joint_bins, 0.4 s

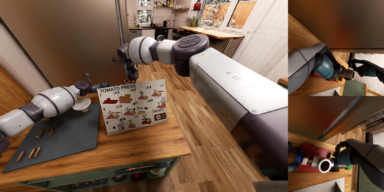R joints 123 7 -112 48 -88 85 -119, 906 -44 149, -48 -4 -88, 80 -44 -42, 0, tips 44 96 117, 41 136 150, 8 50 80. L joints 92 41 -78 69 138 -39 49, 905 98 125, -9 -100 -2, -74 5 67, 12, tips 22 -35 153, 23 -80 154, 9 -56 79. Torso joints 449. Base. Head -10 41. Camera 215 -14 594, 75 -13 -65, -17 -99 0

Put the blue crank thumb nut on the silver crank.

128 128 128 128 128 128 128 0 128 128 128 128 128 128 128 128 128 128 128 128 127 128 127 128 0 128 136 130 127 120 131 128 128 128 128 128 128 128 128 128
